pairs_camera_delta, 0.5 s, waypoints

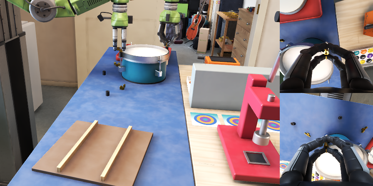R -88 -195 1213, -4 92 40, -8 -40 91, 0, tips 18 -3 145, 18 6 146, -18 6 145, -18 -7 145. L 132 -240 1339, -4 92 39, 94 17 -29, 0, tips 18 8 146, 18 -4 146, -18 -8 146, -18 8 147. Base. Camera 459, 4 -92 -40

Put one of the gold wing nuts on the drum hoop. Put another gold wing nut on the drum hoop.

R: position x=+4 y=-1 z=+6 rotation rx=-3.0 ry=+61.2 rz=+26.7 thumb thumb_x=+0 thumb_y=+30 thumb_z=-23 index index_x=+0 index_y=-42 index_z=-35 middle middle_x=+0 middle_y=-42 middle_z=-34 ring ring_x=+0 ring_y=+42 ring_z=-34 | L: position x=+2 y=+5 z=-5 rotation rx=-2.5 ry=+61.4 rz=+26.7 thumb thumb_x=+0 thumb_y=-3 thumb_z=-1 index index_x=+0 index_y=+4 index_z=-1 middle middle_x=+0 middle_y=+5 middle_z=-2 ring ring_x=+0 ring_y=-8 ring_z=-3 | base forward=+0 left=+1 turn_left=+0.0
